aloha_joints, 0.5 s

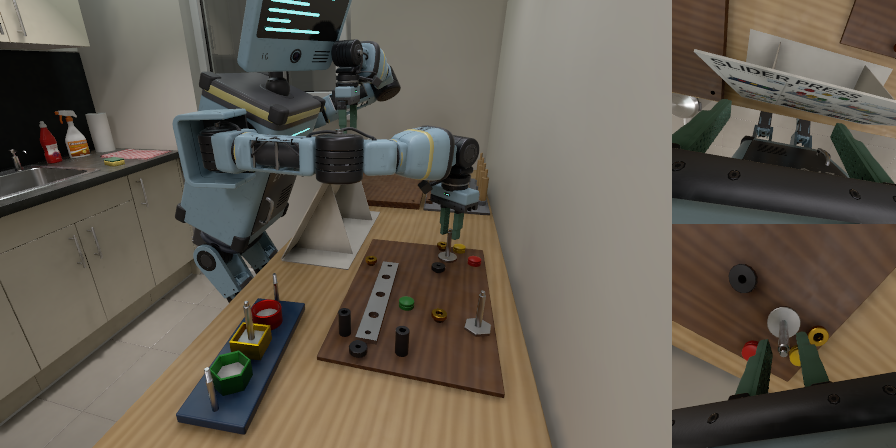R joints 116 19 -96 67 -86 86 -1, 610 -128 87, 0 0 -100, -74 67 0, 28. L joints 134 25 -67 123 123 -104 106, 289 76 312, 0 0 -100, 0 -100 0, 110. Torso joints 434. Base. Camera 583 -1018 478, -28 88 -39, 96 29 -3
[2.336, 0.428, -1.171, 2.139, 2.151, -1.824, 1.853, 1.00, 2.017, 0.337, -1.675, 1.168, -1.507, 1.493, -0.013, 0.26, 0.434, 0.000, 0.000, 0.000]

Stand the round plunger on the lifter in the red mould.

[2.336, 0.428, -1.171, 2.139, 2.151, -1.824, 1.853, 1.00, 1.981, 0.335, -1.687, 1.163, -1.529, 1.458, -0.014, 0.26, 0.434, 0.000, 0.000, 0.000]
